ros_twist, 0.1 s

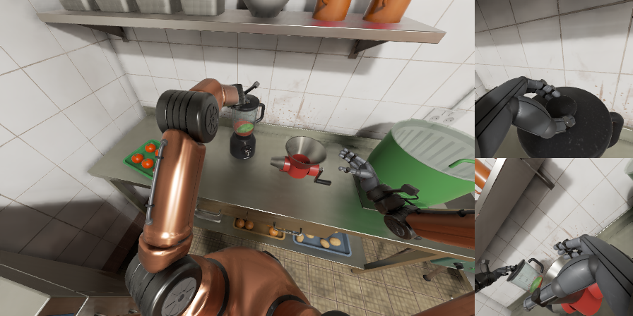R 489 -181 1255, 21 97 15, 98 -20 -8, 81, tips 13 -10 103, 18 89 104, 3 90 105, -11 90 102. L 733 245 1258, 62 -31 -72, -58 -80 -15, 41, tips 19 -18 104, 22 -70 105, 6 -74 105, -8 -36 47. Camera 49 26 1651, 62 23 -75, 35 -94 0

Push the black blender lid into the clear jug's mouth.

right_twist: {linear: {x: 0.000, y: 0.000, z: 0.000}, angular: {x: 0.00, y: 0.00, z: 0.00}}
right_gripper: {position: 0.081}
right_thumb: {thumb_x: 0.000, thumb_y: 0.000, thumb_z: 0.000}
right_index: {index_x: 0.000, index_y: 0.000, index_z: 0.000}
right_middle: {middle_x: 0.000, middle_y: 0.000, middle_z: 0.000}
right_ring: {ring_x: 0.000, ring_y: 0.000, ring_z: 0.000}
left_twist: {linear: {x: -0.003, y: 0.000, z: -0.014}, angular: {x: 0.00, y: 0.00, z: 0.00}}
left_gripper: {position: 0.026}
left_thumb: {thumb_x: 0.000, thumb_y: 0.000, thumb_z: 0.000}
left_index: {index_x: 0.000, index_y: 0.000, index_z: 0.000}
left_middle: {middle_x: 0.000, middle_y: 0.000, middle_z: 0.000}
left_ring: {ring_x: 0.000, ring_y: 0.000, ring_z: 0.000}
